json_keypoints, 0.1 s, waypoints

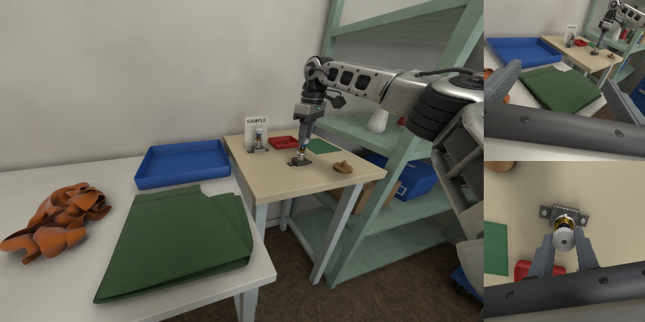R 528 -417 94, 0 0 -100, -36 93 0, 27. L 291 257 183, 64 -76 -7, -76 -65 2, 110. Base. Camera 125 -33 299, 81 -32 -49, -36 -93 0
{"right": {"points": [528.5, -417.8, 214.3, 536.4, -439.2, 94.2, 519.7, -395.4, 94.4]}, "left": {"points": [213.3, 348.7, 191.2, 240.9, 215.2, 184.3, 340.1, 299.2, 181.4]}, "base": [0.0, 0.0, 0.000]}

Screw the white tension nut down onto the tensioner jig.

{"right": {"points": [528.6, -418.7, 214.6, 539.0, -446.0, 94.5, 517.3, -390.8, 94.7]}, "left": {"points": [212.5, 349.4, 191.5, 240.1, 215.9, 184.6, 339.3, 299.9, 181.7]}, "base": [0.5, 0.4, 0.000]}
